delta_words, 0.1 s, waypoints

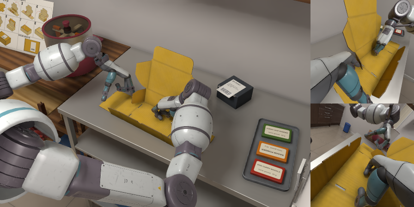R 32 1083 1096, -2 100 3, -81 -3 59, 29, tips 25 24 132, 24 92 135, 9 54 93. L -179 1023 1203, -3 83 -55, -91 -25 -34, 86, tips 21 14 152, 21 -130 152, 8 -54 93. Base. Camera 1085, -1 66 75, 100 2 0

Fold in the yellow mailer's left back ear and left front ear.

R left 1 down 21 near 2 tipaway 0 open 11t501494502i498510504m500500500 L right 8 down 5 near 20 tipaway 2 ccw 12 tipright 3 close 1t500500500i501501500m500500499 B500500500
